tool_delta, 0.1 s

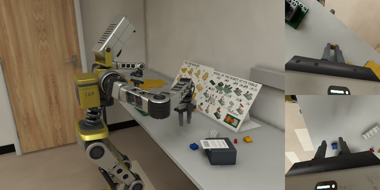R 201 532 1117, 0 100 0, 86 0 51, 40. L -88 570 1817, -28 92 -29, -72 0 70, 14. Base. Camera 644, -1 32 95, 100 4 0

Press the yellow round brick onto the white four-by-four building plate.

R500500500 L500500500500500500486 B506500500
